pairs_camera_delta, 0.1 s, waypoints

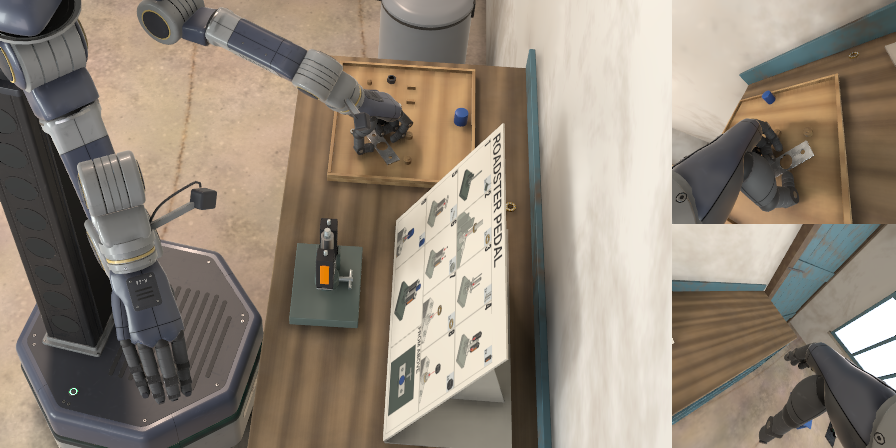R -210 159 1408, -1 61 79, 35 74 -57, 96, tips 15 -12 123, 21 106 124, 4 106 125, -13 107 122, -28 104 102. L 83 -140 2033, 3 67 74, -88 37 -30, 20, tips 17 -23 107, 17 -71 108, 6 -44 74, -10 -40 66, -21 -39 60. Base. Camera 1524, 1 -61 -79

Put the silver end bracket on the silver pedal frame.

R: position x=+0 y=+1 z=+0 | L: rotation rx=+0.0 ry=+0.6 rz=+0.3 grip=-7 thumb thumb_x=+1 thumb_y=-5 thumb_z=+0 index index_x=+0 index_y=+5 index_z=+0 middle middle_x=+0 middle_y=+0 middle_z=+1 ring ring_x=+0 ring_y=+0 ring_z=+0 little little_x=+1 little_y=+0 little_z=+0 | base forward=+0 left=+0 turn_left=+0.0
